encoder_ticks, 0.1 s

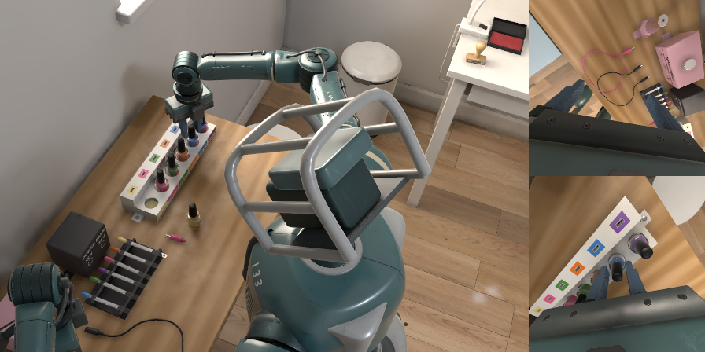R joints 81 66 -88 83 87 -83 51, 480 -437 72, 0 -1 -100, -56 -83 1, 30. L joints 111 56 -93 116 -73 98 -74, 388 228 244, -1 -1 -100, 71 -70 0, 110. Torso joints 365. Base. Camera -20 518 1234, 19 -60 -78, -94 -35 5
2968,2803,1043,2998,3036,1103,2634,30,3308,2691,990,3366,1219,3160,1204,110,365,0,0,2048

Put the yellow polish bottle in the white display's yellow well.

2976,2806,1047,3002,3038,1090,2635,46,3308,2691,990,3367,1219,3160,1204,110,365,0,0,2048
